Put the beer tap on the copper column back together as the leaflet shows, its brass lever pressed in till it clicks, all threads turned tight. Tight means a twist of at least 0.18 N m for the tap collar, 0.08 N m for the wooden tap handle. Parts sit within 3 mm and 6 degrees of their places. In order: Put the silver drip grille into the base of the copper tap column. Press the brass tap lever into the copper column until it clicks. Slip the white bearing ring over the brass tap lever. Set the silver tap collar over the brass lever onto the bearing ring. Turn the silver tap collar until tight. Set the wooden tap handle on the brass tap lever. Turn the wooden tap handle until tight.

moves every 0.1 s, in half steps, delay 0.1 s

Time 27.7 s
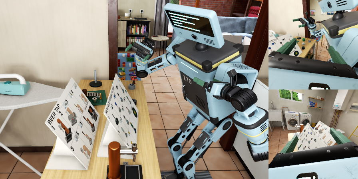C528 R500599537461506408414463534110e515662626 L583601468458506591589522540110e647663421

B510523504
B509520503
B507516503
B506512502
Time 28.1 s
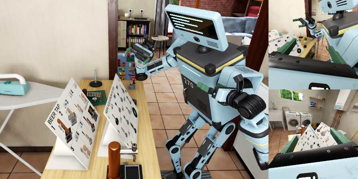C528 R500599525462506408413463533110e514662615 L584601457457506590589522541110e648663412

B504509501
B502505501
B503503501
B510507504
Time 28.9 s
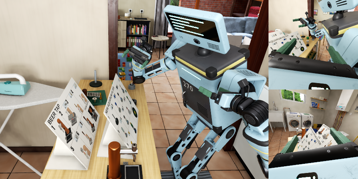C528 R493599508464506407412463531110e504662596 L580601442454506589587522544110e645663397

B523516509
B510507503
hold
hold
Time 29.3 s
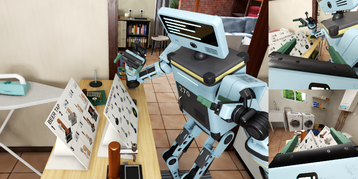C528 R488599496466507406412463529110e499662587 L576601432453506588587521545110e643663391

hold
hold
hold
hold
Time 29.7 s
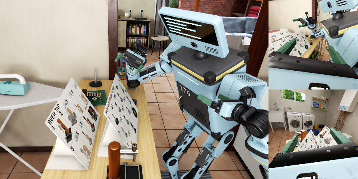C528 R489599497466506406412463529110e499662588 L577601433453506588587522545110e643663392

hold
R487506517504498499500
R473512536507498496500
R459516557512496495500
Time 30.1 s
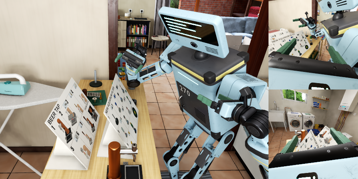C528 R487600499467509406411463528110e500661593 L577601433453506588587522545110e643663391

R449520573516494494500
R442520581517492492500e522484569
R440522583517492492500e520484553
R440522581519494493500e516482546
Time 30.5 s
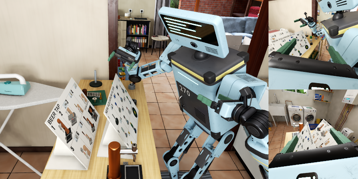C528 R474605518473523406408465518110e505658608 L577601433453506588587522545110e643663391

R440520581519494493500e510476538
R440520583519494493500e505474533
R440522583519494493500
R442530581517494492500
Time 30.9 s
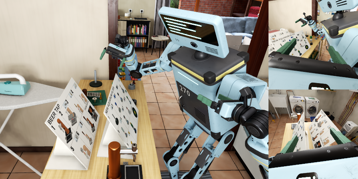C528 R461610536480537409405469509110e507652615 L577601433453506588587522545110e643663391

R445540578517494490500
R448552575519494491500
R452562570519494493500
R457572567519494493500e504494509
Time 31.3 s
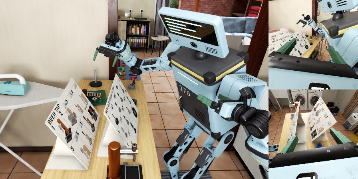C528 R449621553487550414403474500110e508648620 L577601433453506588587522545110e643663391

R461578564519494493500
R465582559519494493500
R470586556519494493500
R472588555519494493500
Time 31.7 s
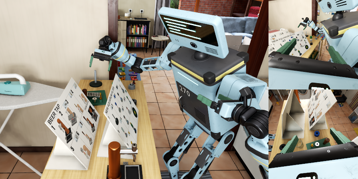C528 R441639566495561421402480492110e509647621 L577601433453506588587522545110e643663391

R473590553519494493500e500482508
R471590552519494493500e495480505
R471590552519494493500
R472590548516496494500
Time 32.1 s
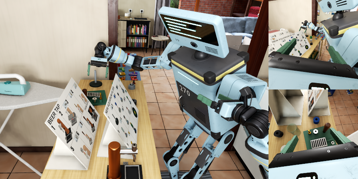C528 R435659578503571430402488484110e507644621 L577601433453506588587521545110e643663391

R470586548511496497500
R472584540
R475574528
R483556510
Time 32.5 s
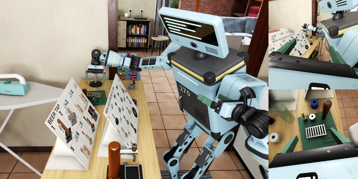C528 R430675586505574433402491482110e503644616 L577601433453506588587522545110e643663391

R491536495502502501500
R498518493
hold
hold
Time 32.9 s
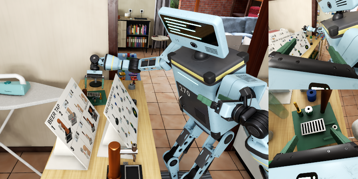C528 R428682586505575434402491482110e502645614 L577601433453506588587522545110e643663391

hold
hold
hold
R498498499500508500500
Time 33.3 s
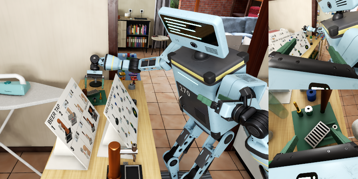C528 R428682586505575434402491482110e502645614 L577601433453506588587522545110e643663391

R496496499498516499500
R495496496498526499500
R495494495499532498500
R495494496497536497500e534518526
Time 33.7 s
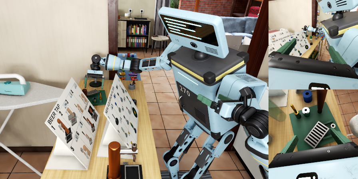C528 R427682586495575434400491497110e508648620 L577601433453506588587522545110e643663391

R493492496496538499500
R493494496496538499500
R492494498497536497500
R492494498497536497500
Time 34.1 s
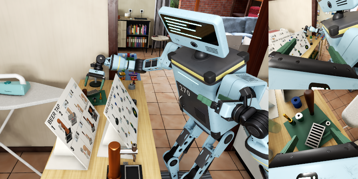C528 R426680585475573436405493529110e515651625 L577601433453506588587522545110e643663392

R493494496496536499500
R495496496496538499500
R494494498496538499500e527508516
R494494498497538497500
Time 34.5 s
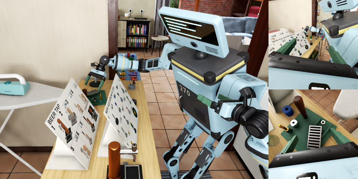C528 R424678584459572444417495555110e522652630 L577601433453506588587522545110e643663392

R496496499497536497500
R496496499499536498500
R496496499499538498500
R498496499496538499500e512510503
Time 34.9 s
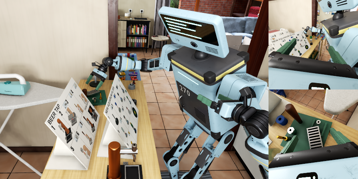C528 R423677584446572456435498576110e525652632 L577601433453506588587522545110e643663392

R499496498496538499500
R499498498497538497500
R498496499499538498500
R500498500499538498500
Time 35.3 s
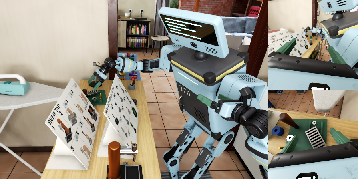C528 R423677584437572469457501590110e526654632 L577601433453506588587522545110e643663391

R501498498496536499500
R502500499496536499500
R502500499497538497500
R502500499497538497500
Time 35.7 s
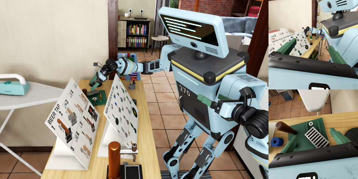C528 R423676584432572486484503599110e525658628 L577601433453506588587522545110e643663391

R502498501499538498500e486524469
R504500499499538498500
R504502499498536499500
R504502499499536498500e478510473
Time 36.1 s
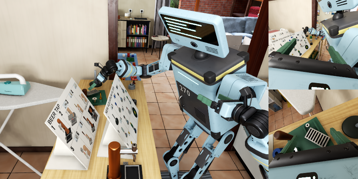C528 R424676584432573507516506599110e521663621 L577601433453506588587522545110e643663392

R504502499497538497500e473492484
R504502499497538497500e471478494
R506502500499538498500e471476494
R506502500499536498500e470476489
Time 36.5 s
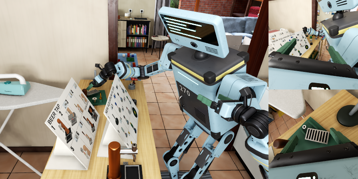C528 R425676583437574522540507591110e515659618 L577601433453506588587522545110e643663391

R506504500497536497500e470478488
R508504500496536499500e473484484
R506506500498530499500e478490483
R505514497499518498500e486488492
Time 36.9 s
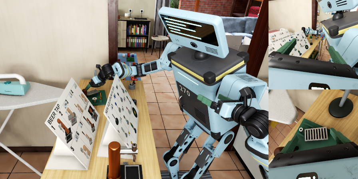C528 R427677583446575537564509577110e509656615 L577601433453506588587522545110e643663391

R506522493e493488502
R503516497500502500500e499492504
hold
hold
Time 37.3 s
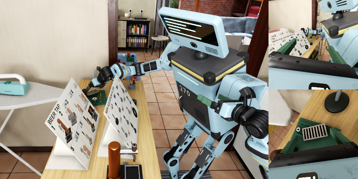C528 R427681583448576540568508573110e508654615 L577601433453506588587522545110e643663392

R501502498
hold
hold
R500518500e500494506
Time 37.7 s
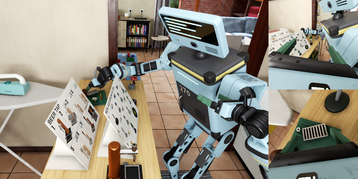C528 R427681582448576539568509573110e508654615 L577601433453506588587522545110e643663392

R500534500e501490511
R499536502501498498500e499488510
R500530500e500486508
R500518500498500499500e499492504
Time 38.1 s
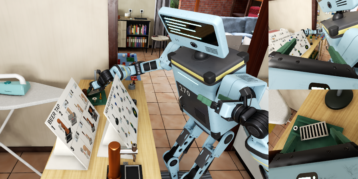C528 R427688582448576539567508573110e508652617 L577601433453506588587522545110e643663391

Re499496502
hold
R500500500500500500479
hold
